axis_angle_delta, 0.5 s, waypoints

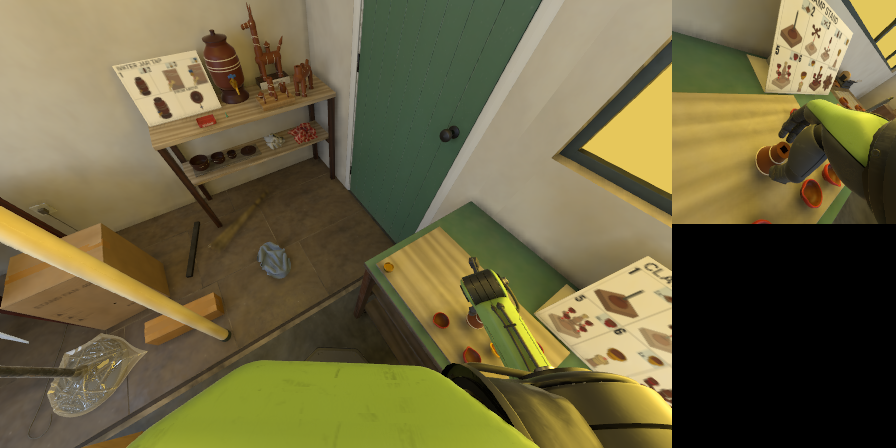R 278 -417 909, 0 0 -100, -27 -96 0, 47, tips 15 16 124, 24 77 125, 6 78 126, -10 40 66. Base. Camera 121 2 1584, 56 2 -83, 3 -100 0

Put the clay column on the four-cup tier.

position: 0.0 0.0 0.0; rotation: -0.99 0.13 0.04 0.1; gripper: 2.9; thumb: 0.0 0.8 0.0; index: 0.0 -1.0 0.0; middle: 0.0 -1.0 0.0; ring: 0.0 0.0 0.0
base: 0.0 0.0 0.0
